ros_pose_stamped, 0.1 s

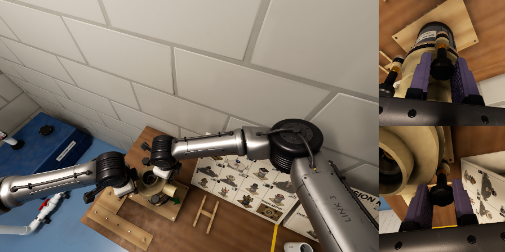R 443 68 244, 0 0 -100, 90 -43 0, 29. L 394 207 244, 0 0 -100, 91 41 0, 28. Base. Camera 230 -1 876, 54 -1 -84, -2 -100 0
right_pose: {position: {x: 0.4425, y: 0.0685, z: 0.2439}, orientation: {x: -0.846, y: -0.533, z: 0.001, w: 0.001}}
right_gripper: {position: 0.0286}
left_pose: {position: {x: 0.3936, y: 0.2072, z: 0.2437}, orientation: {x: -0.545, y: -0.838, z: -0.001, w: 0.001}}
left_gripper: {position: 0.0285}
base: {forward: 0.0000, left: 0.0000, turn_left: 0.000}

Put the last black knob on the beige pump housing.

right_pose: {position: {x: 0.4417, y: 0.0679, z: 0.2432}, orientation: {x: -0.872, y: -0.490, z: 0.000, w: 0.001}}
right_gripper: {position: 0.0194}
left_pose: {position: {x: 0.3935, y: 0.2068, z: 0.2424}, orientation: {x: -0.586, y: -0.810, z: -0.001, w: 0.001}}
left_gripper: {position: 0.0197}
